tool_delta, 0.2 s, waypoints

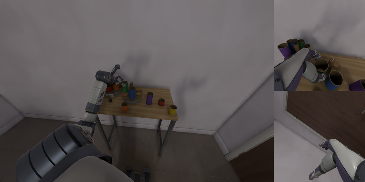R 502 177 123, 22 -10 97, 97 -5 -22, 96, tips 15 -12 123, 21 106 124, 4 106 125, -13 107 122, -28 104 102. L -104 405 638, 61 77 20, 31 -1 -95, 45, tips 15 -15 124, 24 -75 125, 7 -75 125, -10 -43 56, -22 -41 51. Head 41 37. Camera 589, 0 60 80, 100 0 0

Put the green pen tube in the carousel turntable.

R500500500500500500500 L483500520501501500486t501485498i499508499m500507498r500501500l501500500 E498500
